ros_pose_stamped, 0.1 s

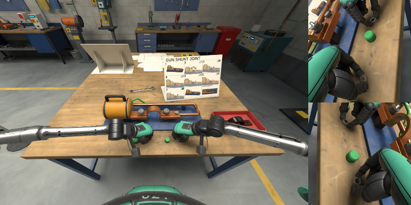R 352 -126 3, 0 0 -100, 53 85 0, 4, tips 15 34 124, 16 61 126, 7 44 73, -10 40 65, -21 39 58. L 344 39 3, -1 -2 -100, -60 80 -1, 5, tips 15 -32 124, 16 -60 126, 7 -44 73, -10 -40 65, -21 -39 59. Base. Head 0 42. Camera 103 0 520, 71 0 -70, 0 -100 0
right_pose: {position: {x: 0.3516, y: -0.1262, z: 0.0032}, orientation: {x: 0.274, y: 0.962, z: 0.001, w: 0.000}}
right_gripper: {position: 0.0037}
right_thumb: {thumb_x: 0.0153, thumb_y: 0.0338, thumb_z: 0.1242}
right_index: {index_x: 0.0158, index_y: 0.0611, index_z: 0.1257}
right_middle: {middle_x: 0.0066, middle_y: 0.0438, middle_z: 0.0726}
right_ring: {ring_x: -0.0099, ring_y: 0.0401, ring_z: 0.0645}
right_little: {little_x: -0.0211, little_y: 0.0394, little_z: 0.0582}
left_pose: {position: {x: 0.3439, y: 0.0388, z: 0.0030}, orientation: {x: 0.317, y: -0.948, z: 0.007, w: 0.007}}
left_gripper: {position: 0.0045}
left_thumb: {thumb_x: 0.0151, thumb_y: -0.0323, thumb_z: 0.1244}
left_index: {index_x: 0.0156, index_y: -0.0598, index_z: 0.1257}
left_middle: {middle_x: 0.0065, middle_y: -0.0438, middle_z: 0.0734}
left_ring: {ring_x: -0.0095, ring_y: -0.0401, ring_z: 0.0653}
left_little: {little_x: -0.0211, little_y: -0.0392, little_z: 0.0588}
base: {forward: 0.0000, left: 0.0000, turn_left: 0.000}
head: {pan: 0.001, tilt: 0.734}

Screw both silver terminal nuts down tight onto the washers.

right_pose: {position: {x: 0.3514, y: -0.1267, z: 0.0046}, orientation: {x: 0.274, y: 0.962, z: -0.001, w: 0.000}}
right_gripper: {position: 0.0000}
right_thumb: {thumb_x: 0.0162, thumb_y: 0.0478, thumb_z: 0.1197}
right_index: {index_x: 0.0176, index_y: 0.0467, index_z: 0.1205}
right_middle: {middle_x: 0.0066, middle_y: 0.0438, middle_z: 0.0697}
right_ring: {ring_x: -0.0099, ring_y: 0.0401, ring_z: 0.0617}
right_little: {little_x: -0.0200, little_y: 0.0394, little_z: 0.0559}
left_pose: {position: {x: 0.3442, y: 0.0397, z: 0.0046}, orientation: {x: 0.317, y: -0.948, z: 0.005, w: 0.007}}
left_gripper: {position: 0.0000}
left_thumb: {thumb_x: 0.0161, thumb_y: -0.0478, thumb_z: 0.1195}
left_index: {index_x: 0.0175, index_y: -0.0457, index_z: 0.1208}
left_middle: {middle_x: 0.0065, middle_y: -0.0438, middle_z: 0.0705}
left_ring: {ring_x: -0.0095, ring_y: -0.0401, ring_z: 0.0625}
left_little: {little_x: -0.0204, little_y: -0.0392, little_z: 0.0564}
base: {forward: 0.0000, left: 0.0001, turn_left: 0.000}
